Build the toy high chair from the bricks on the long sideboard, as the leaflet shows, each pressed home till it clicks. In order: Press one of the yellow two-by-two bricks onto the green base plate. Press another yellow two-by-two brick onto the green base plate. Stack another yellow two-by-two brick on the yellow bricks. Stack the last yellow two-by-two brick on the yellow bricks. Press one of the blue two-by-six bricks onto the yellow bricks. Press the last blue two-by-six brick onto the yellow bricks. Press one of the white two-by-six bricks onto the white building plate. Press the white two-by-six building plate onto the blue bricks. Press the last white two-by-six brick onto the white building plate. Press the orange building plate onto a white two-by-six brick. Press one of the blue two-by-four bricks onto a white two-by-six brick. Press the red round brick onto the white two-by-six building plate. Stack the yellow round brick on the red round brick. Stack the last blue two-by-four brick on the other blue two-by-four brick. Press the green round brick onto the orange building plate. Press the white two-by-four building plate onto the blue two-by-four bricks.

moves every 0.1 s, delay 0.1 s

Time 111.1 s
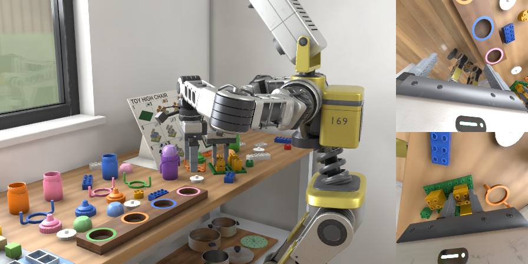C513 R521629660499600500401499485031e566564715 L496597555500600500485500599110e519546487

R501498500
hold
R500500500
R500503500
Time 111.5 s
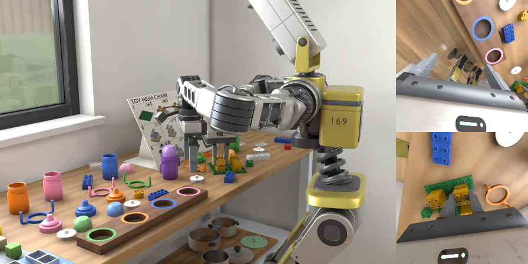C513 R521629660500600500401500484031e566564715 L495597555500600500485500599110e519546487

R500505500
R500505500
R500507500
R500509500
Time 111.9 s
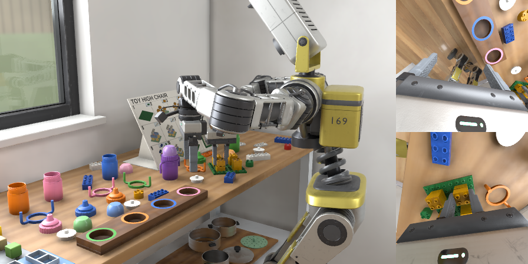C513 R521630660499600500401499485031e566565715 L495597555500600500485500599110e519546487

hold
hold
R501502500
R501499500500500499512
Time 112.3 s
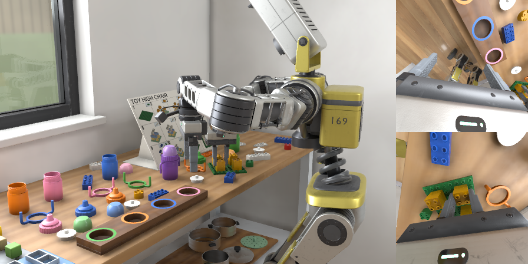C513 R521630660499600500401499484031e567565715 L496597555500600500485500599110e519546487

R500498500
hold
hold
R500498500
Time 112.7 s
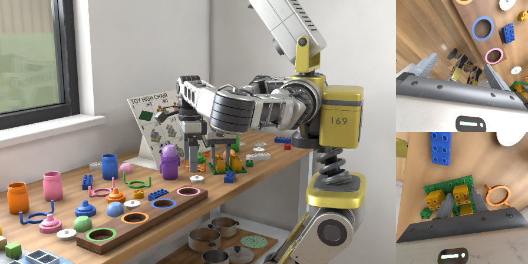C513 R521630660500600500401500485043e566565715 L495597555500600500485500599110e519546487

R500488500
R501478501500500500503
R506476508500501500500
R512480516500503500506
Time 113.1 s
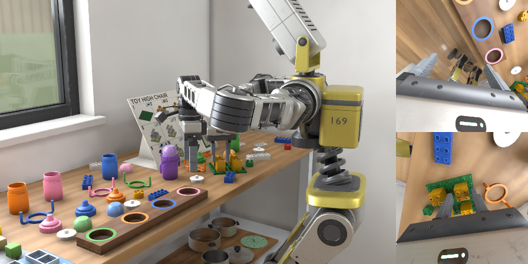C513 R521625660500600500401500484045e567562716 L495597555500600500485500599110e519546487

R520486528500505500500
R528492537500506500506
R532496541500507500500e556493517
R532499542500507500506e558493512
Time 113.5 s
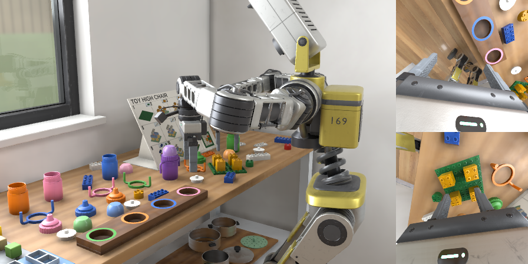C513 R530618671500600500400500491057e581559722 L495597555500600500485500599110e519546487

R531501543500507499500
R531502543500507499505
R532502543500507500500
R532501543501507500506
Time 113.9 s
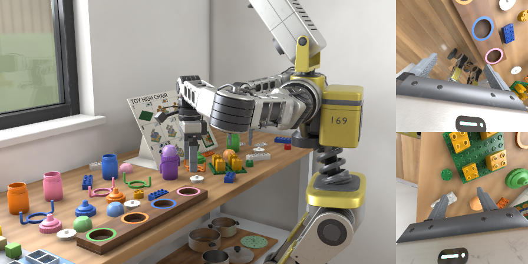C513 R543618690500600499400500502068e606557725 L495597555500600500485500599110e519546487

R532501543501508500500
R531502543500508499506
R532502543500507499500
R531502543501507500506
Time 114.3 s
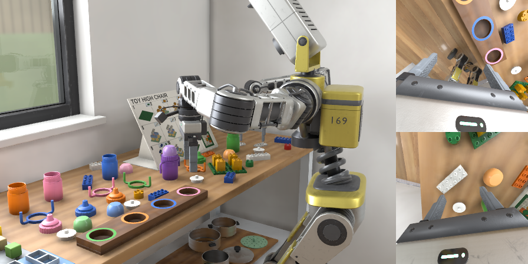C513 R558619709500600499401500513080e628556721 L495597555500600500485500599110e519546487

R531502542501507500500e530498486
R532502542500507500506e525500486
R532502543500507500500e521500487
R532501543500507500505e516500490
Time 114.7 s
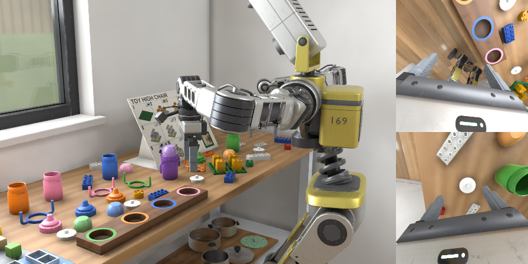C513 R572620727500600500403500523092e642554714 L495597555500600500485500599110e519546487

R531502543500507499500e512500492
R531502543501508499506
R532503543501508500500
R531503542501507500505
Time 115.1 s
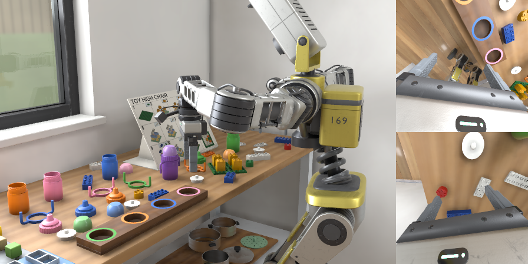C513 R585620746500600499406500534103e647554710 L495597555500600500485500599110e519546487

R530504541500506500500
R527506538500506500500e494502505
R520509528501505500500e495503504
R513509517501503499500e496503503
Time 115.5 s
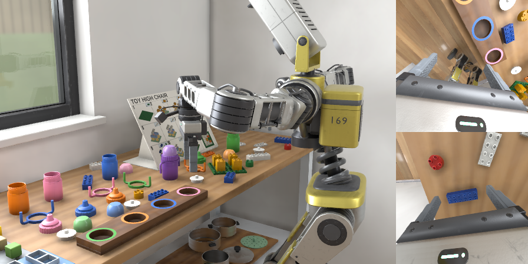C513 R599622763500600499410500543108e646554711 L495597555500600500485500599110e519546487

R506505508
R501502502
hold
hold
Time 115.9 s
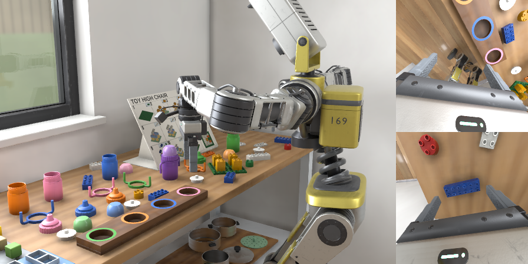C513 R602625768500600500411500546108e645555712 L495597555500600500485500599110e519546487

R500514500
R500528500
R500529500
R500521500
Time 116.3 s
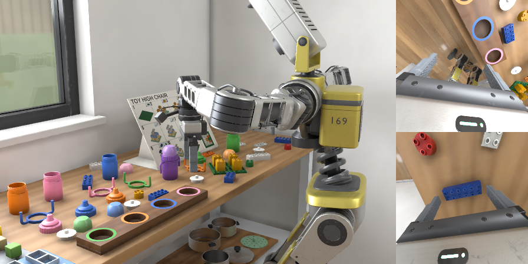C513 R602631768500600500411500546108e644555713 L495597555500600500485500599110e519546487

R500511500
hold
hold
R500500500500500500460
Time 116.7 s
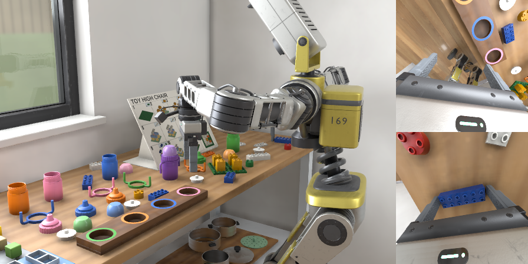C513 R602637768500600500411500546108e642555714 L495597555500600500485500599110e519546487

R500500500500500500460
R500500500500500500460
R500500500500500500490
R500500500500500500490
R500500500500500500490
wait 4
R500486500
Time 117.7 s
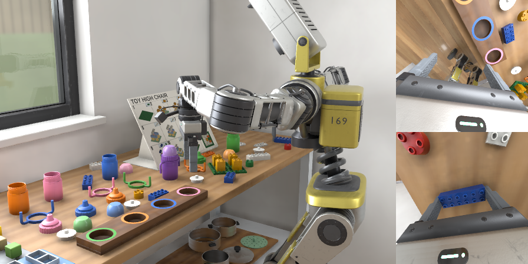C513 R602637768500600500411500546095e642555714 L495597555500600500485500599110e519546487

R499472498500501500500
R495465492500503500500
R489465483500505500500e512499492
R481472471500508500500e511501492
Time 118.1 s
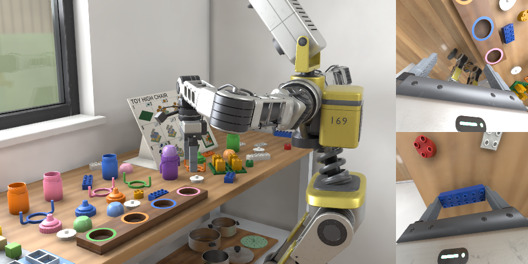C513 R601627767500600500412500547095e645554712 L495597555500600500485500599110e519546487

R474481462500510500500e508501494
R471489457499511500500
R470494456499512501500
R469498455499513501500
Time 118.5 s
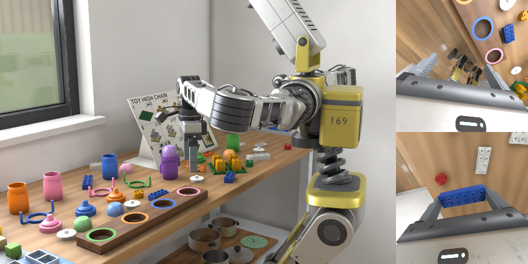C513 R591618752500600501419500559095e649554709 L495597555500600500485500599110e519546487

R469500455499513500500
R469500455500512500500e489504509
R469500455500512500500
R470500455499513500500
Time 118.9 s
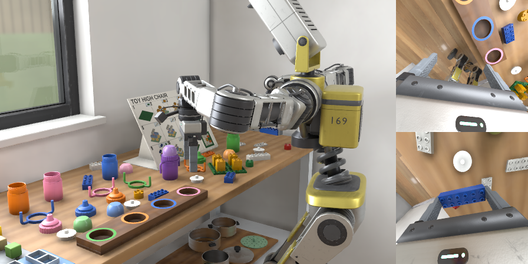C513 R578617732500600501432500573095e646554711 L495597555500600500485500599110e519546487

R470500455499513500500
R470500456500513500500
R470500456500513500500
R470500455499512501500
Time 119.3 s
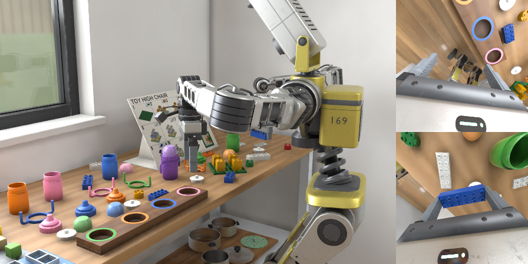C513 R564617713501600501447500585095e636555717 L495597555500600500485500599110e519546487

R470500455499512501500
R470500456500513500500
R469501456500513500500e443504510
R470502455500513500500e441503505
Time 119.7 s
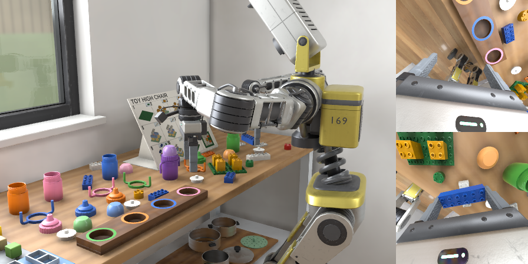C513 R551617693500600500463500593095e616557724 L495597555500600500485500599110e519546487

R471503457500512500500e440504499
R474506462499511500500e449505496
R480509470499509501500e459505492
R489513483500505501500
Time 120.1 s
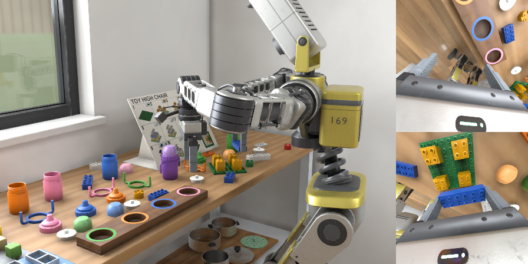C513 R538619675501600500480500598095e591559724 L495597555500600500485500599110e519546487

R496514494
R499509500
R500503501
hold
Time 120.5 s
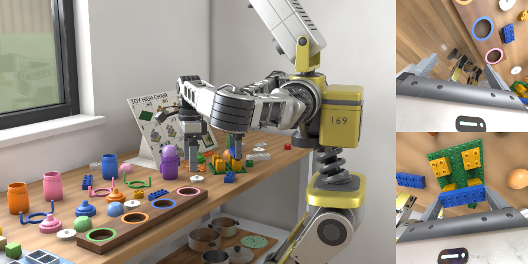C513 R535624670500600500484500599095e584561723 L495597555500600500485500599110e519546487

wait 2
R500501500
R500502500
R500503500
R500503501500499500500
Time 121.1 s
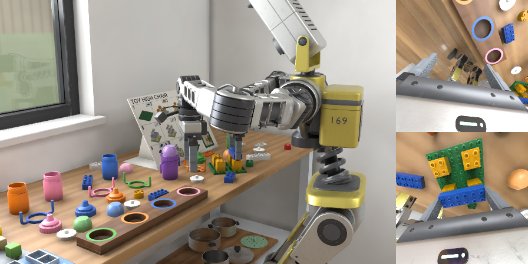C513 R535624671500600500484500599095e585561723 L495597555500600500485500599110e519546487

R500505500
R500507500
R500511500
R500513500
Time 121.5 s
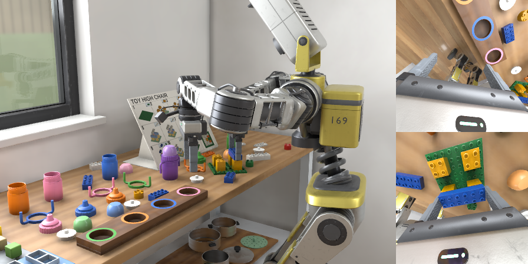C513 R535625671500600500484500599095e585561723 L496597555500600500485500599110e519546487

R500512500
hold
hold
hold
R500504500
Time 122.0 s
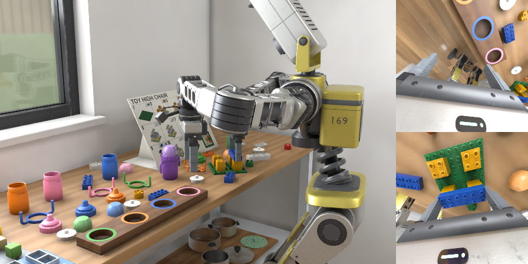C513 R535626671499600501483499599095e584562723 L496597555500600500485500599110e519546487

R500499500499500499512
R500498500
hold
hold
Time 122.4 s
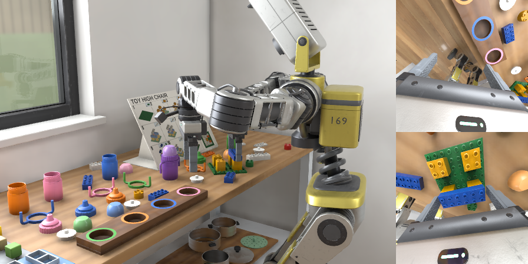C513 R535625671500600500483500599107e585562723 L495597555500600500485500599110e519546487

R500498500
R500488500
R501477501
R504472505
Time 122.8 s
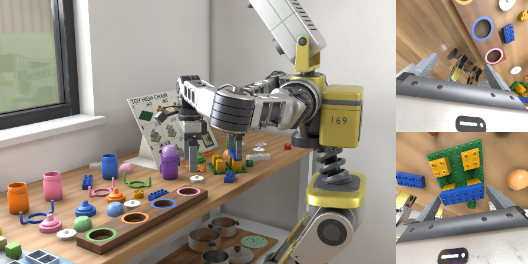C513 R535622671500600500483500599107e585561723 L495597555500600500485500599110e519546487

R508471511
R513470521
R518469528
R521471531
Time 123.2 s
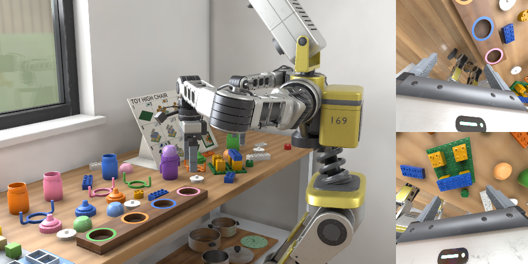C513 R540609677500600500483500599107e592556725 L495597555500600500485500599110e519546487

R520474529
R516481523
R510488516
R505495508
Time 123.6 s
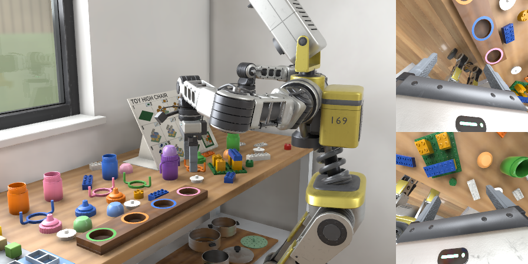C513 R548599689500600499483501599107e608553725 L495597555500600500485500599110e519546487

hold
R500500500
hold
hold
B500500494
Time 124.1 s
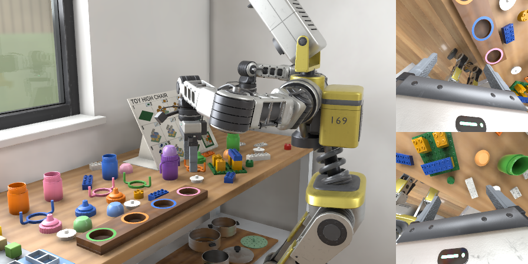C513 R548598690500600500483500599107e611553725 L495597555500600500485500599110e519546487

B500500484
B500500472
L500500501 B500500461
B500500451
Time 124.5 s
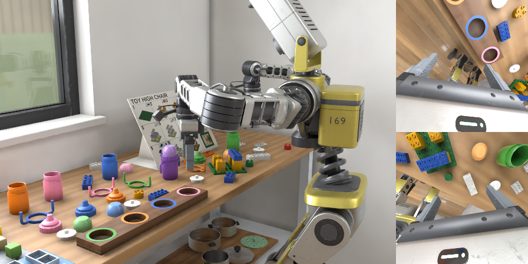C513 R554598692500600500489500599107e616553724 L493597561500600500491500600110e514546490

R501500501 B500500442
B500500435
L500500501 B500500429
B500500425
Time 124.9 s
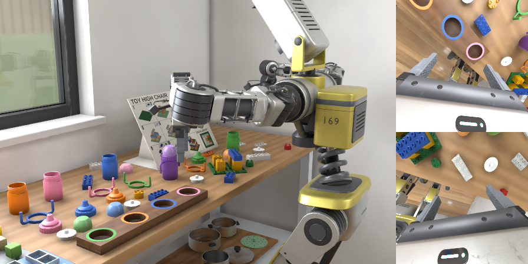C513 R573598698500600500508500600107e638553718 L489597580500600500509500600110e498546506

B500500422
B500500422
B500500423
B500500427
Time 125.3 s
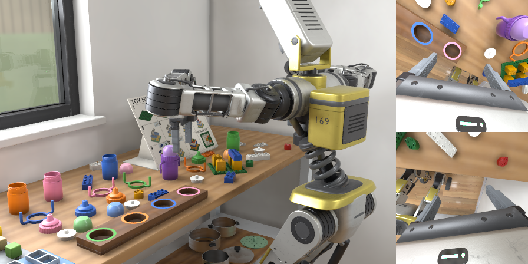C513 R598598700500600500531500595107e666553704 L488597605500600500532500595110e479546531

B500500431
B500500438
B500500446
B500500455
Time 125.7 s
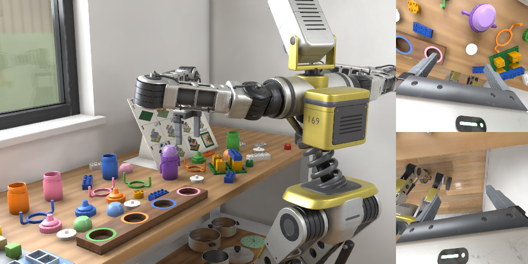C513 R619598697500600500549500587107e687553687 L493597626500600499550500586110e469546556

L499500499 B500500465
R499500500 B500500477
B500500488
R499500500 L500500499
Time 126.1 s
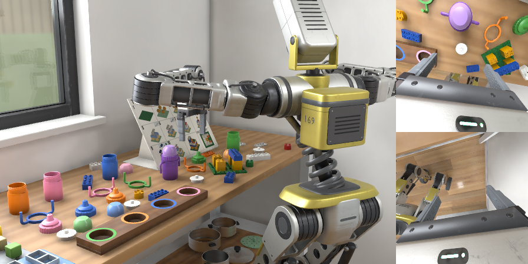C513 R628598694500600500557500582107e697553676 L496597635500600500558500581110e465546570

hold
hold
hold
L498500500
L486501498500497500500
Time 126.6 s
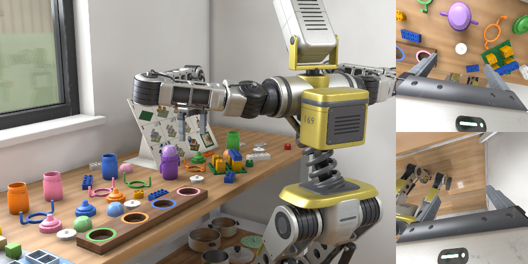C513 R628598694500600500557500582107e697553676 L496597635500600500559500581110e465546570

L472503496500493500500
L459504495500489500500
L451505494500487500500
L448506494500487500500
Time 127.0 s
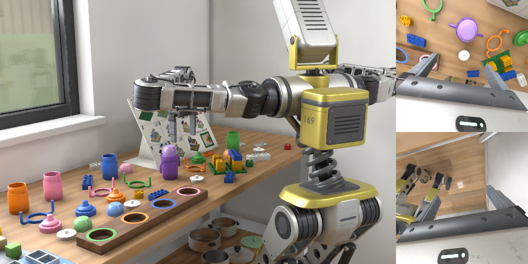C513 R628598694500600500557500582107e697553676 L485598634500600500551500586110e466550565

L447505493500487501500
L446505493500487501500
L446505494500486501500
L447505494500486500500
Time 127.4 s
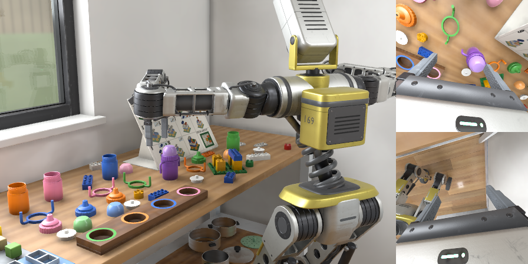C513 R628598694500600500557500582107e697553676 L462600631501600500533500595110e467553560

L447505494500487501500
L447505495500487501500
L447506495500487501500
L447508495500487501500e496491520
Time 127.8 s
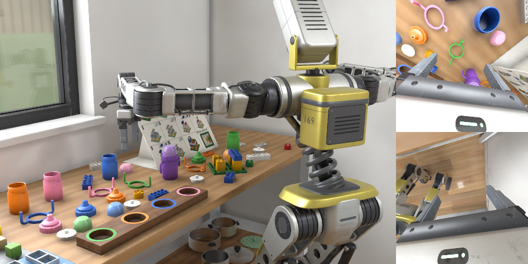C513 R628598694500600500557500582107e697553676 L439603629501600500513500599110e466552562

L448510495500487501500e495488525
L449515495500487501500e495492530
L453523496500488501500
L462532497500491501500
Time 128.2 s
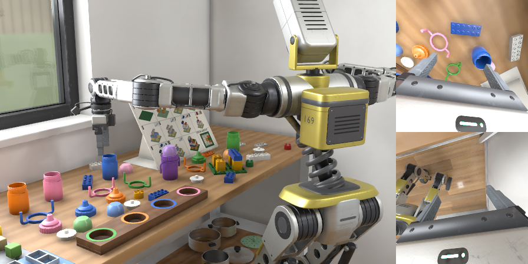C513 R628598694500600500557500582107e697553676 L416607626501600500493500600110e464549573

L472537499500493501500
L484532500
L494524501501499501500
L499512501
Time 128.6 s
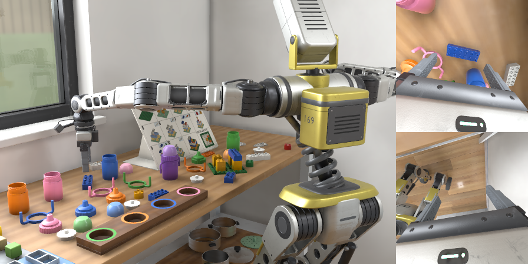C513 R628598694500600500557500582107e697553676 L404622624501600499482501598110e464553587

L499504501
hold
hold
hold
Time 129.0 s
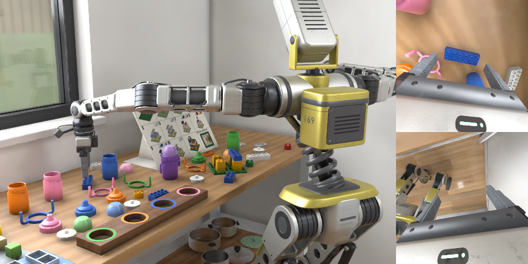C513 R628598694500600500557500582107e697553676 L403625625500600500482500598110e464555588

hold
hold
L500514500
L501528500
L500529500499501500500
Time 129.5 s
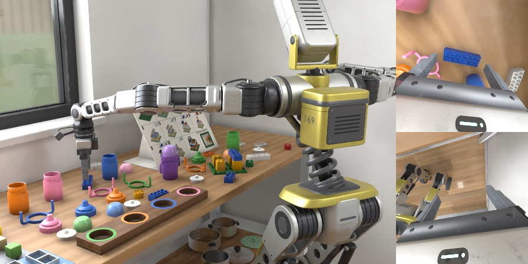C513 R628598694500600500557500582107e697553676 L404629625500600500482500598110e464556588

L500521500
L500511500
L500504500
hold
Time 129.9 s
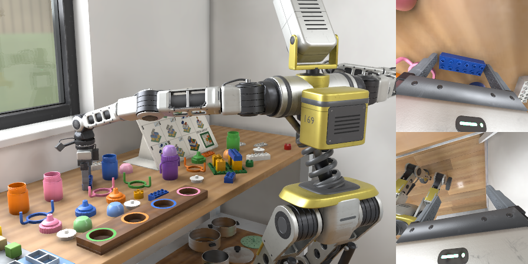C513 R628598694500600500557500582107e697553676 L404637625500600500483500599110e464561591

L500500500500500500460
L500500500500500500460
L500500500500500500460
L500500500500500500490
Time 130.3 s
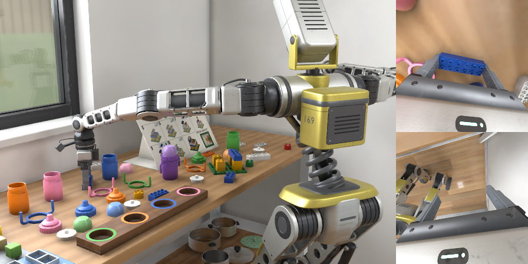C513 R628598694500600500557500582107e697553676 L404637625500600500483500599095e464561592

L500499500500500500490
L500499500500500500490
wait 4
L500486500
L500471500
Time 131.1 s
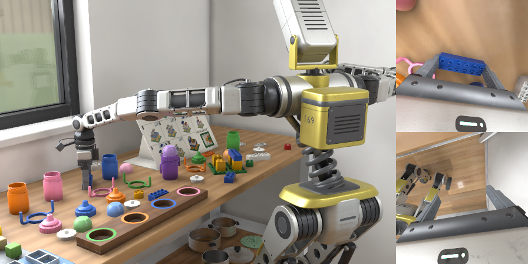C513 R628598694500600500557500582107e697553676 L404636625500600500483500599095e464561591

L501458500
L503451501
L508448503
L515449505
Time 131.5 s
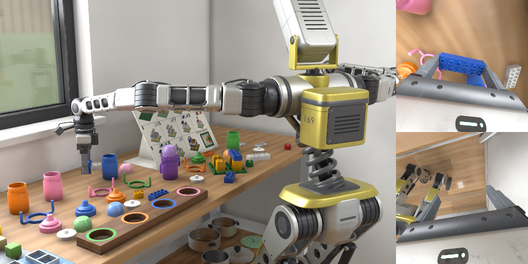C513 R628598694500600500557500582107e697553676 L404620625500600500483500599095e464553586

L524455509e503483479
L533462513e503487480
L541472516
L546482517
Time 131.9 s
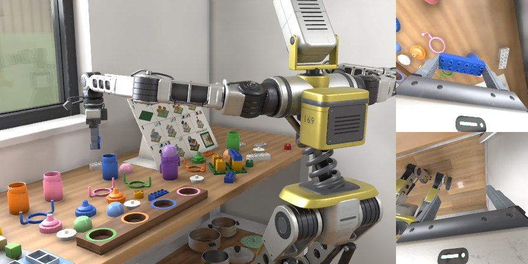C513 R628598694500600500557500582107e697553676 L414600629499600500483500599095e464546577

L549491518
L551496519
L551499520
L551501520
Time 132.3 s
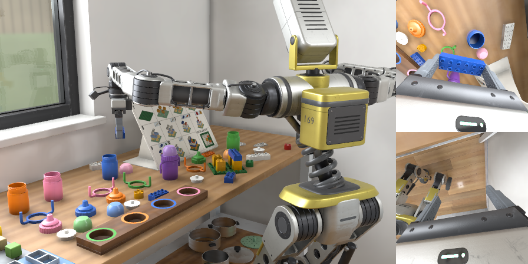C513 R628598694500600500557500582107e697553676 L435594636499600499483500599095e465546571

L552502520e500494505
L552501521
L551500520
L551501520
